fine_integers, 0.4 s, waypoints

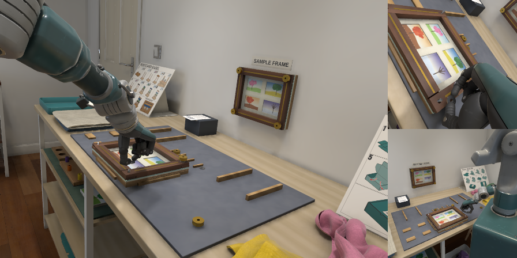R 334 -385 874, 1 0 -100, 100 9 1, 5, tips 18 32 107, 19 59 108, 6 44 65, -10 42 57, -22 41 52. Base. Camera -231 -837 1188, 86 43 -27, 47 -88 10
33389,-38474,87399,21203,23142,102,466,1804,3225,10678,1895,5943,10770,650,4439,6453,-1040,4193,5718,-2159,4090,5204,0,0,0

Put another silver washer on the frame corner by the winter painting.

33409,-37959,86479,21208,23142,119,0,1796,3469,10498,1957,5486,10536,651,4448,6455,-1060,4216,5689,-2073,4001,5268,5,3,-2
